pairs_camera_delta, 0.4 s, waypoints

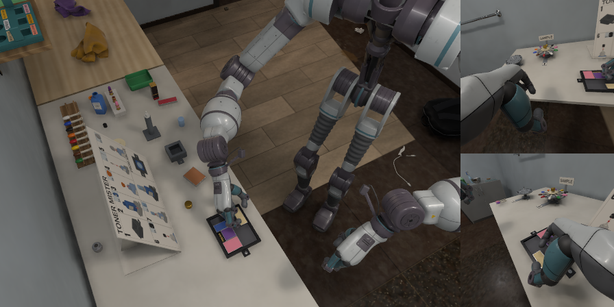R 43 211 1247, 56 62 55, -34 78 -53, 26, tips 24 26 133, 25 90 135, 9 54 93. L 300 297 1075, -29 41 86, 59 -64 50, 26, tips 24 -26 133, 25 -90 135, 9 -54 93. Base. Camera 1166, 1 -59 -81

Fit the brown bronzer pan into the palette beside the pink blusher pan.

R: position x=+2 y=+8 z=-4 rotation rx=+3.7 ry=-16.5 rz=-23.0 grip=+1 thumb thumb_x=+0 thumb_y=+0 thumb_z=+0 index index_x=+0 index_y=+0 index_z=+0 middle middle_x=+0 middle_y=+0 middle_z=+0 | L: position x=+0 y=+0 z=+0 rotation rx=+0.1 ry=+0.0 rz=+0.0 grip=+1 thumb thumb_x=+0 thumb_y=+0 thumb_z=+0 index index_x=+0 index_y=+0 index_z=+0 middle middle_x=+0 middle_y=+0 middle_z=+0 | base forward=+0 left=+0 turn_left=+0.0
